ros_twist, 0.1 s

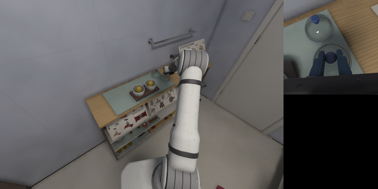R 804 -213 920, 64 7 -76, 11 -99 -1, 23. Camera 5 137 1472, 71 -11 -70, -16 -99 0

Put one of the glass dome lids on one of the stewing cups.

twist: {linear: {x: -0.069, y: 0.152, z: 0.172}, angular: {x: 0.01, y: 0.01, z: 0.20}}
gripper: {position: 0.018}
